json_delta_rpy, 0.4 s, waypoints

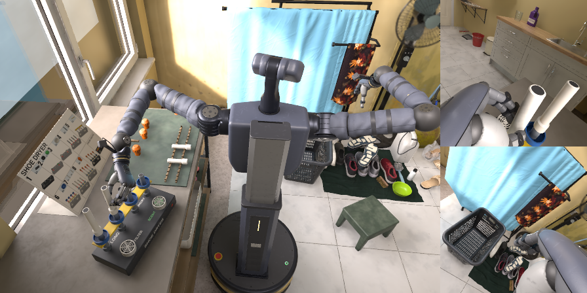R 411 -460 261, 0 0 -100, 100 0 0, 96, tips 15 -12 123, 21 106 124, 4 106 125, -13 107 122, -28 104 102. L -279 544 239, -70 41 -59, 50 86 0, 14, tips 16 -32 124, 25 -61 125, 8 -61 125, -10 -43 57, -22 -42 52. Base. Camera -861 75 1113, 71 9 -70, 11 -99 -1

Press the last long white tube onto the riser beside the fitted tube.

{"right": {"position": {"x": 0.0, "y": 0.0, "z": 0.1}}, "left": {"position": {"x": -0.2, "y": -0.4, "z": -10.9}, "grip": 0.00, "thumb": {"thumb_x": 6.3, "thumb_y": -44.1, "thumb_z": -25.0}, "index": {"index_x": -5.4, "index_y": 23.3, "index_z": -10.9}, "middle": {"middle_x": -3.2, "middle_y": 24.1, "middle_z": -12.1}, "ring": {"ring_x": -0.2, "ring_y": 0.5, "ring_z": -0.8}, "little": {"little_x": 0.1, "little_y": 0.0, "little_z": -0.9}}, "base": {"forward": 0.2, "left": 0.0, "turn_left": 0.0}}
